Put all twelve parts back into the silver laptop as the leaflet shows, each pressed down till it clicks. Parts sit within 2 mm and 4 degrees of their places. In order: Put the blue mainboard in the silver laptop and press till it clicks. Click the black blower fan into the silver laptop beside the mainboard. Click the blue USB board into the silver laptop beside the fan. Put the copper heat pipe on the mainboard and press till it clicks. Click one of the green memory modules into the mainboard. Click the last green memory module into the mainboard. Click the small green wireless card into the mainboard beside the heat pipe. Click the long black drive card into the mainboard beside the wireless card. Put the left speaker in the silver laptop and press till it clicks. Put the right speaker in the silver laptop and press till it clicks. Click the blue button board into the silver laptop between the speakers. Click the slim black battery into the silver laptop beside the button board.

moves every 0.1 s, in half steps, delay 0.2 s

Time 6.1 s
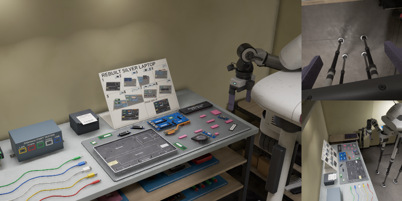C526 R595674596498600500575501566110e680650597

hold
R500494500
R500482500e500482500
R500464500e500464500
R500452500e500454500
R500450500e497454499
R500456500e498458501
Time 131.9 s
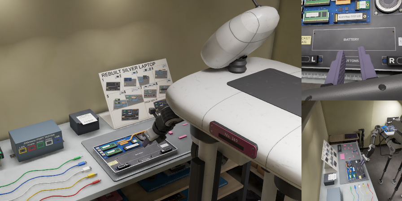C526 R496717589460582541572500570023e606641566

B499478500
B499474500
B499471500
B499468500
B499465500
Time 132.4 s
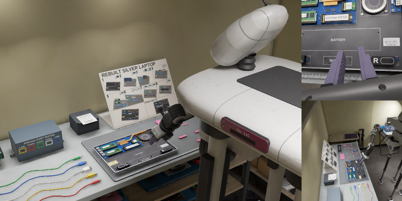C526 R504717595460582541572500570023e614641572

B499463500
B499460500
B499458501
B498457501
B498457500
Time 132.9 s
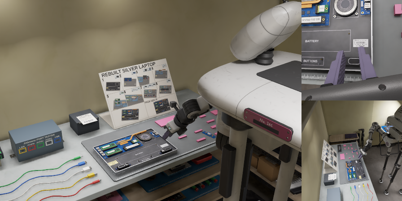C526 R520717606460582541572500570023e630641583

B498456500
B499456500
B499457500
B499458500
B498459500
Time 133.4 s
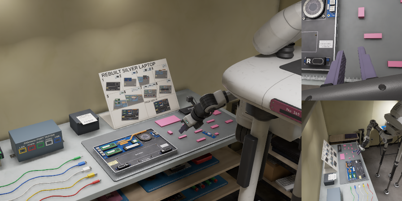C526 R540717619460582541572500570023e650641596

B498461500
B499463500
B499466501
B499469501
B499472500
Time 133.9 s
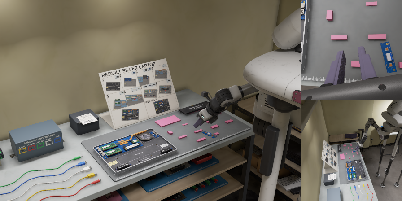C526 R558717631460582541572500570023e668641608

B499476500
R500500500 B499480500
B500484500
B500488500
B500493500
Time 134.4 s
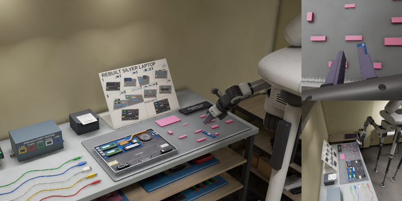C526 R570717639460582541572501570023e680641616

hold
hold
hold
hold
hold
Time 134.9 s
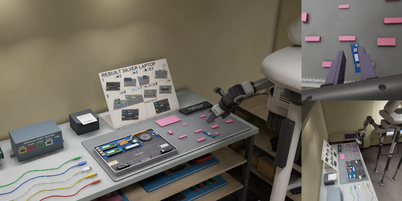C526 R572717641460582541572500570023e682641618

R495540494
R490574487
R491556491
R497518497
hold
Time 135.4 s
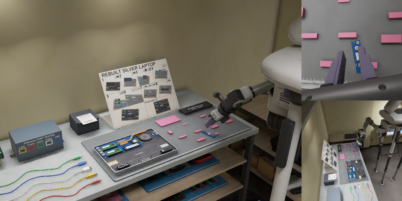C526 R571725640460582541572500570023e681649622

hold
R505510506
R510518513
R508520514e504506498
R505518511
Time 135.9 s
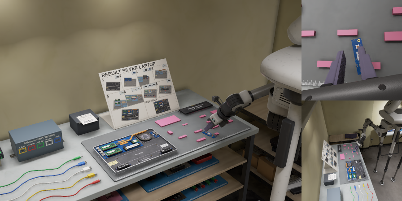C526 R571729640460582541572500570023e681651622

R502520505
R503520501
R500516500
R500510500
R500504500
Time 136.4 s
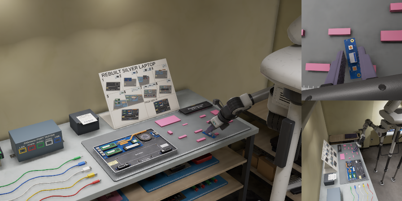C526 R573734642460582541572500570023e682655622

hold
R500500500500500500477
hold
hold
hold
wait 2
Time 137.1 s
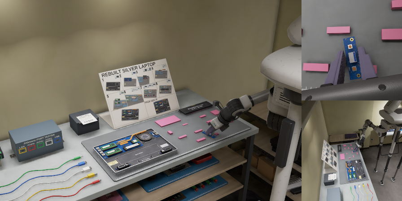C526 R573735642460582541572500570018e681656623

hold
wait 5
R500480500
R497462497500498500500
R477458484500488500500
R455462468500478500500e469460514
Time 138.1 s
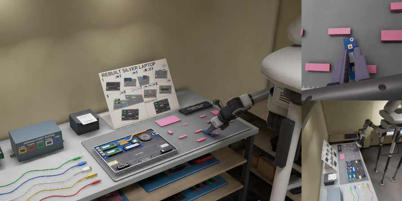C526 R573732642460582541572500570010e682655622

R433468454500468500500e450462525
R422472445500462500500e439470530
R415476440500460500500e434478534
R415482438500460500500e425484534
R413488439500462500500e419490535
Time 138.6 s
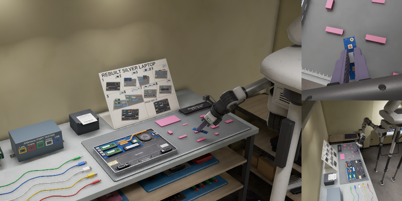C526 R557723631451582529551500586010e672645627

R414490441500462500500e417492531
R415494438500460500500e416492527
R416496437500460500500e411496523
R416498437501462502500e412498518
R415502438501462502500
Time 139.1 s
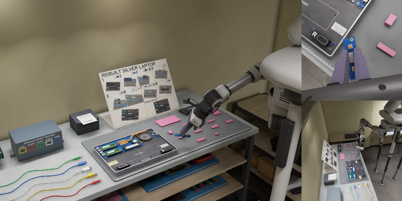C526 R533720614444582510517500599010e650642635

R415506438500460500500
R417508439500460500500
R419510438500462500500
R419512438498462501500
R423516443500462500500
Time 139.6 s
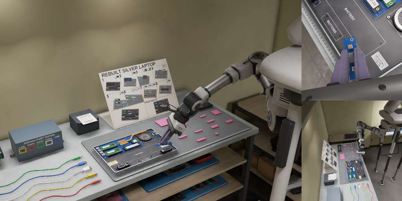C526 R510722597444582489480499598010e624643639

R433520449501462502500
R449522460501468502500
R463520473500474500500
R480510485500486500500
hold
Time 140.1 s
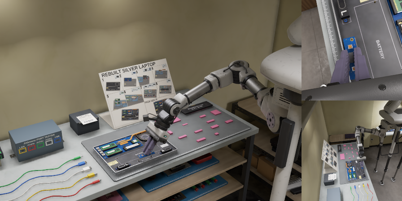C526 R493727583451582471449500586010e602653637

hold
hold
hold
hold
R505508506
R510516513
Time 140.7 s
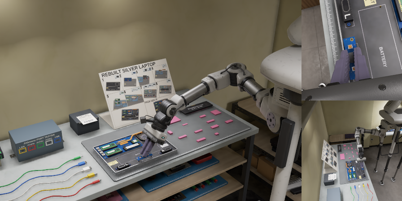C526 R491727582452582469446500584010e599655637

R509518509
R503514503
R500512500
R500510500
R500506500
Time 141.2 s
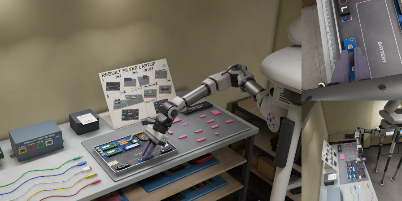C526 R493731584452582470446500584010e600657637

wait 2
R500510500
R497516499
R497522499
R497524497
hold
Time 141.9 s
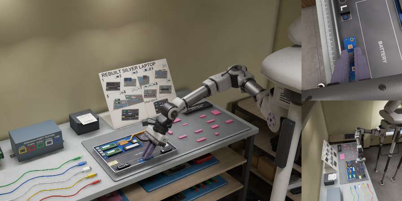C526 R493732584451582469446500584010e600658637

hold
R497510499
R500500500
R500496500
hold
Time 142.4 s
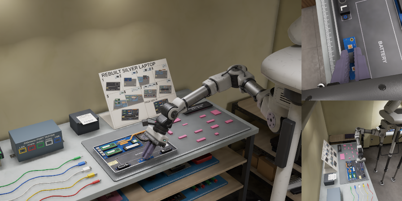C526 R493732584451582469446499584010e600658637

hold
R500496500500500500510
R500496500500500500505
hold
hold
hold
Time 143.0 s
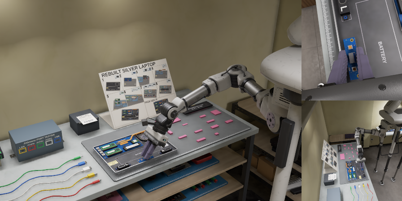C526 R492731584451582470446500584020e600658637

hold
hold
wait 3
R500482500
R502466504500500500540
R513460525500500500540
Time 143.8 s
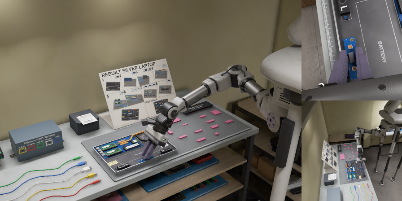C526 R493731584452582470446500584015e600658637

R528464551501500497540
R540466574501500497540
R549470588501500497536
R554476594
R552480595502500499500
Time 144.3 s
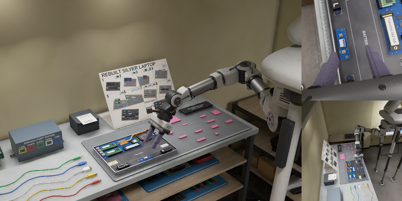C526 R499721596453583470446500584055e610654639

R552486595503500497500
R553488597
R555492596501500497500
R555494596501500497500
R555494596
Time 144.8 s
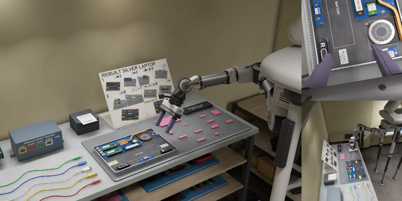C526 R514716622454584471446500584070e629656641

R553496597501500497500
R553498597503500497500
R553500597
R555502596501500497500
R556504598501502497500
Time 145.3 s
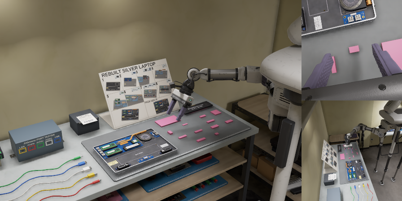C526 R529714648456585472446500584070e641660640

R553504597503502497500
R553506597503500497500
R555508596
R555510596501500497500
R555512596503500497500
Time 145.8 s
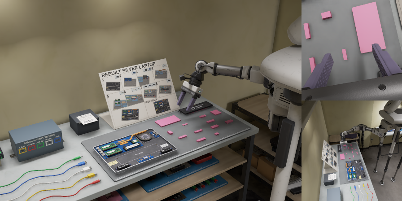C526 R544715674458586473446500584070e644663640

R552514595503500497500
R550518591503500497500
R546520582503500497500
R536520565
R523516546501502497500
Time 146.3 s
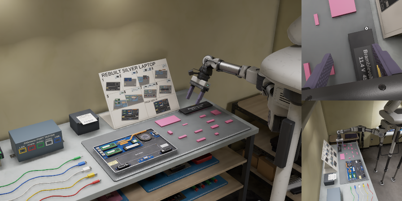C526 R558719699459587474446500584070e636666641

R512510525
hold
R501500502502500499500
R500500500
hold
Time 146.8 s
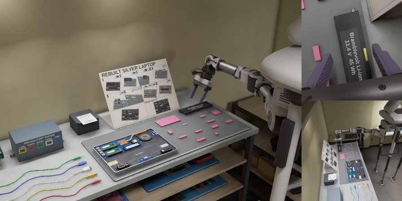C526 R563722708460588474447500585070e626668642

R498502501
R500514500
R499528498
R502536499501500502500
R500534500
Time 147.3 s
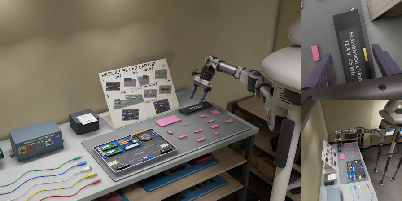C526 R563724708460588475447500585070e626668642

R500530500
R499524498
R500516500
R501510502
hold
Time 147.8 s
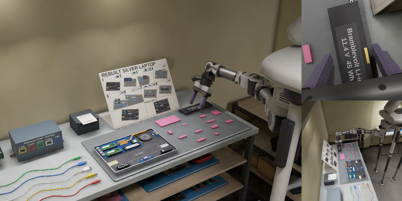C526 R563732708459588475447499585070e627673641

hold
R500500500500500500460
R500500500500500500460
R500500500500500500460
hold
R500498500500500500460
R500498500500500500490
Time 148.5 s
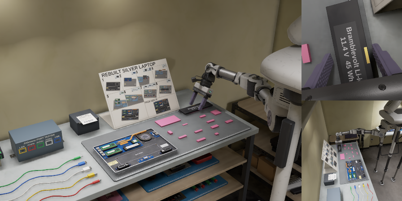C526 R563733708459588475447499585066e626674641

R500498500500500500490
R500498500500500500490
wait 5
R500478500
R496460495
R482458475
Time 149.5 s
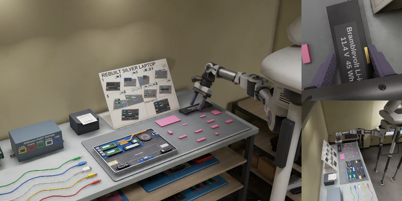C526 R563732708460588475447500585057e626674641

R467470451
R453476431e553478496
R445480417
R440482413
R440486413
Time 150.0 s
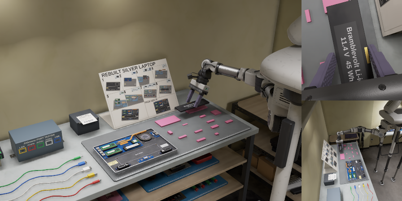C526 R555724696460588476447499585057e635668641

R440490411
R440490413
R440490413
R440494413
R440496413
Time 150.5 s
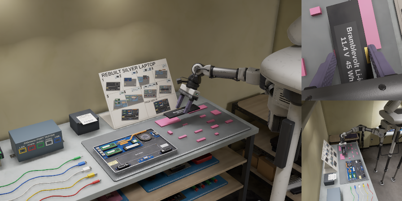C526 R538721673460588475447500585057e640664641

R439496414
R440496411
R440498413
R440500413e459482501
R440502413e452480500
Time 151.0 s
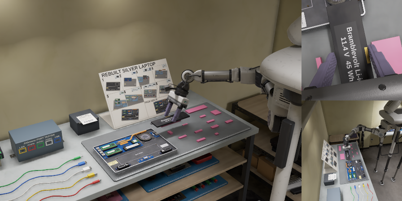C526 R522720649460588475447500585057e634661641

R440502413
R440504413
R441504415
R441506415
R441508415
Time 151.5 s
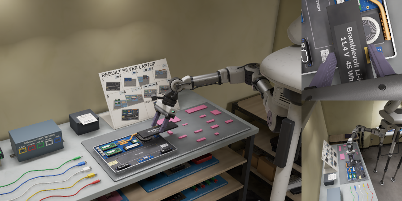C526 R506721625460588475447500585057e620657641

R443512414
R446514419
R449516427
R461516443
R473514460
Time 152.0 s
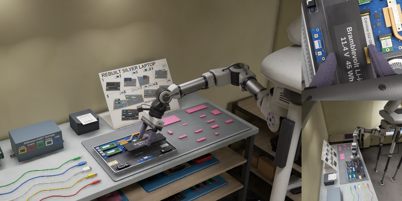C526 R490725602460588475447500585057e602656638

R486506480
hold
R500500500
hold
hold
R502508499
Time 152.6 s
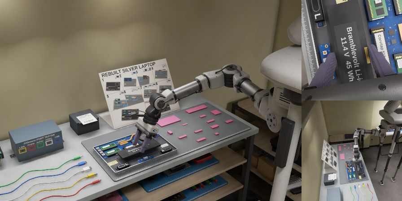C526 R485727595460588475447500585057e593656635

R501518497
R501520497
R500514500
R500510500
R500508500
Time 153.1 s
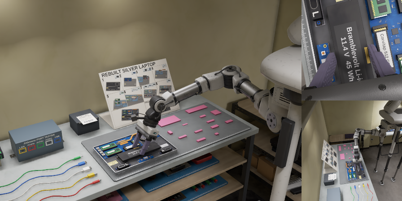C526 R485731595460588475447500585057e593658635

R500506500
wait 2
R499510498
R499516498
R499522498
R497526499
